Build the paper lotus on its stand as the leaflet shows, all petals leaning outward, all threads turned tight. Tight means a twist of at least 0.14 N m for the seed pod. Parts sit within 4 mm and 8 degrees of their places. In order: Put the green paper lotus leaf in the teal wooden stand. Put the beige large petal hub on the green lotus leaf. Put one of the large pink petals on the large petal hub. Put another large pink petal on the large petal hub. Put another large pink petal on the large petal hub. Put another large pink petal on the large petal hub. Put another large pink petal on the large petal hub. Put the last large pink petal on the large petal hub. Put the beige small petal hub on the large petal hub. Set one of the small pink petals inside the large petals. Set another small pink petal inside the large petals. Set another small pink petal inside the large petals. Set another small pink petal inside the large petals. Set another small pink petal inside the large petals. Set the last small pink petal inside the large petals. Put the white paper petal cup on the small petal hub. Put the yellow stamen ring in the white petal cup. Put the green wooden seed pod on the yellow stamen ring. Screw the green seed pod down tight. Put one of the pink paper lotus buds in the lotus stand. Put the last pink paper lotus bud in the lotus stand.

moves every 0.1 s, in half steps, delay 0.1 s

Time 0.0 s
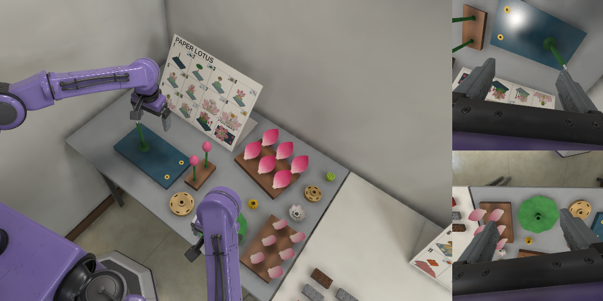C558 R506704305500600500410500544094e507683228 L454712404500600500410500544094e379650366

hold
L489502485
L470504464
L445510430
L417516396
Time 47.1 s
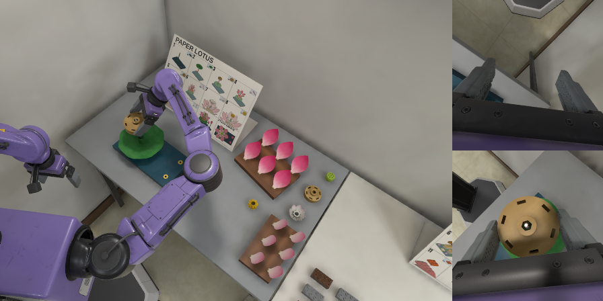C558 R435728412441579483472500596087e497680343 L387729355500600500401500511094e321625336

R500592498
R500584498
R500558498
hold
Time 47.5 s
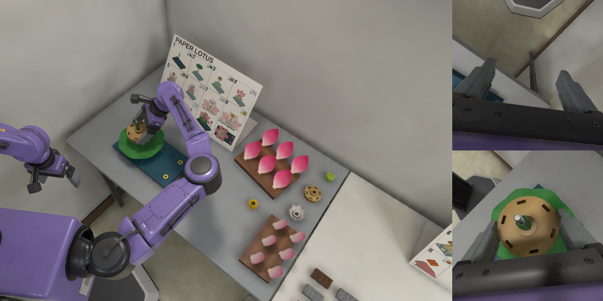C558 R435741412441579483472500596087e497686343 L387729356500600500401500511094e321625336

R500512500
hold
hold
hold
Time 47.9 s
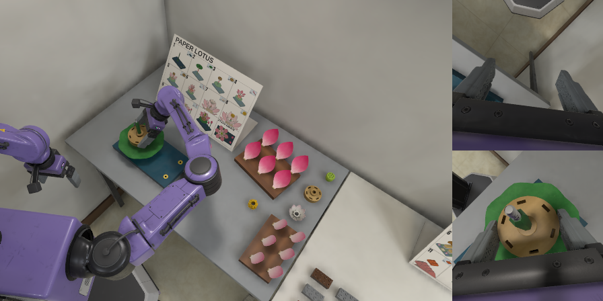C558 R435745412441579483473500596087e497688344 L387729355500600500401500511094e321625336

R498500500500500500510
hold
hold
R500500500
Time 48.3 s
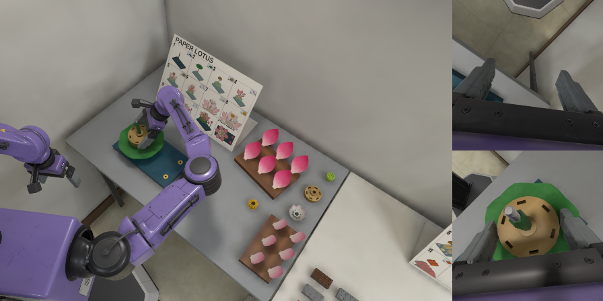C558 R435745412441579483473500596094e497688344 L387729355500600500401500511094e321625336

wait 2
R516480503
R530460508
R547438513e504480496
R555426514e504478494
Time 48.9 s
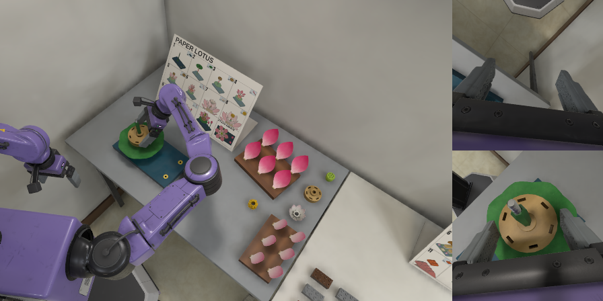C558 R438742413441579483472500596094e497687343 L387729356500600500401500511094e321625336

R561418512500498496500e502474496
R568414509503496492500
R596416501505490482500
R629424493508486474475
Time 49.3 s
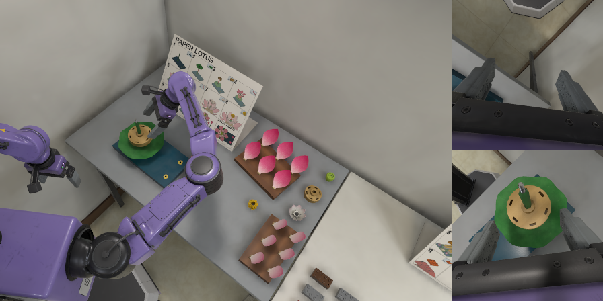C558 R447730415443580483471499596094e498683342 L387729356500600500401500511094e321625336

R661442489510480467500e514466475
R680460485513478461500e518474473
R690480485517476457500e522486471
R691492485519476457500e526494468
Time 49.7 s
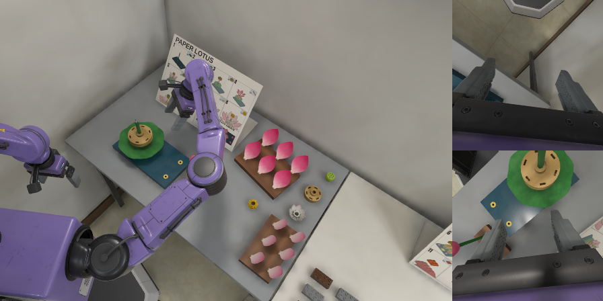C558 R471721413458589484462499593069e500677339 L387729355500600500401500511094e321625336

R693506486519476457500
R693514486521476457500
R693528486521476457500
R690540485523476460500e535528458
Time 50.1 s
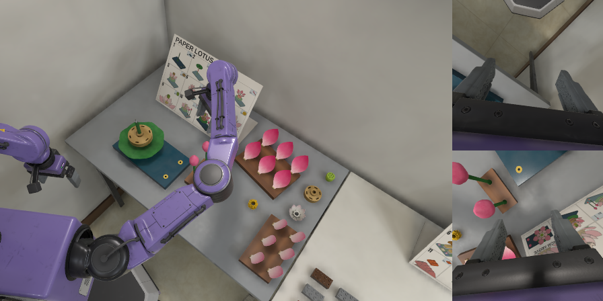C558 R500721411480598491451499587069e504676334 L387729355500600500401500511094e321625336

R683556487523476462500
R675572488523476463500
R657594489522478465500
R635612491520482471500
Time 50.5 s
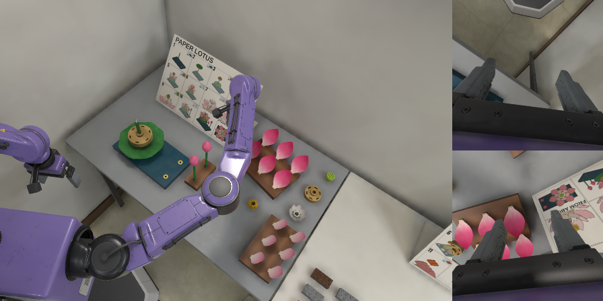C558 R528730410500600501440499580069e509680328 L387729355500600500401500511094e321625336

R595612495516486479500
R558600496
R528568498
R510538501502498494500
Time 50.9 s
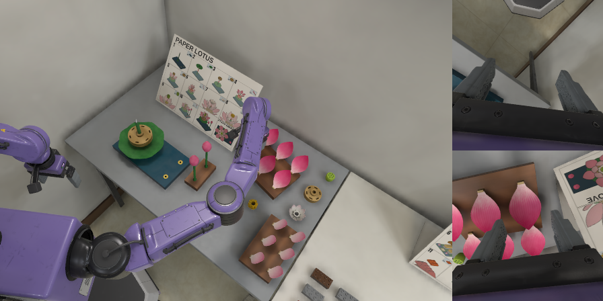C558 R542746409510599509435499576069e512686324 L387729355500600500401500511094e321625336

hold
R500504500
hold
hold
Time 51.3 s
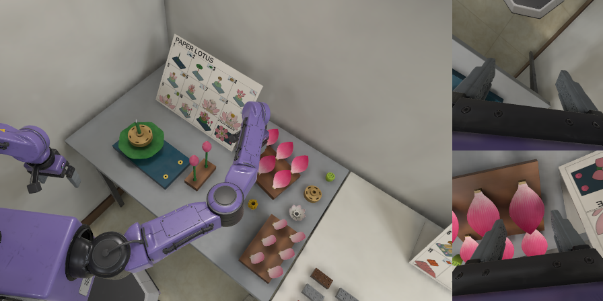C558 R543749409512599510435500576069e512687323 L387729355500600500401500511094e321625336

R502518502
R502536502500502502500
R502552502e497522508
R502556502e495522508
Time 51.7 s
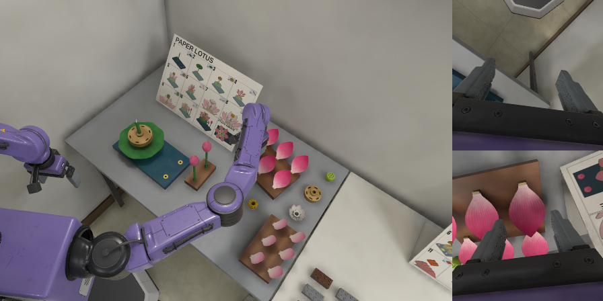C558 R543752409511599510435500576069e512688324 L387729355500600500401500511094e321625336

R502542500e496520504
hold
hold
hold
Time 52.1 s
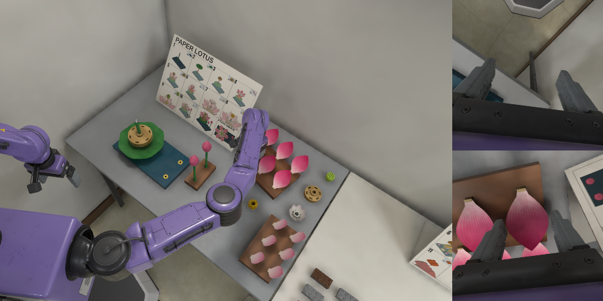C558 R544758409511599510435500576069e511691325 L387729356500600500401500511094e321625336

hold
R500500500500500500481
hold
hold
hold
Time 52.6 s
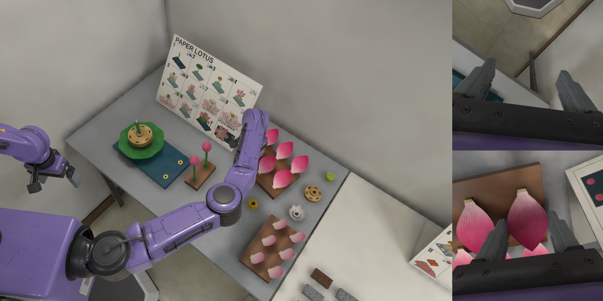C558 R544758409511599510435500576058e511691325 L387729355500600500401500511094e321625336

hold
hold
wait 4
R498484500
R498458500
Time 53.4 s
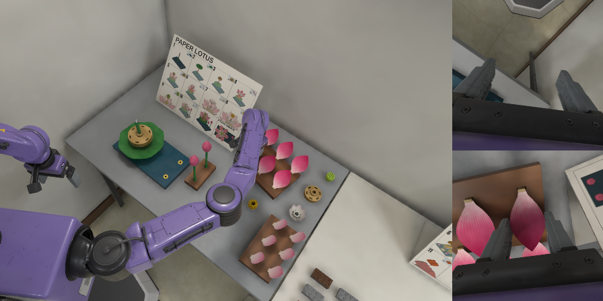C558 R544758409511599510435500576051e511691325 L387729355500600500401500511094e321625336

R488430501500502500500
R466412504500504500500
R429406509502508500500
R387406516502512500500e505470490
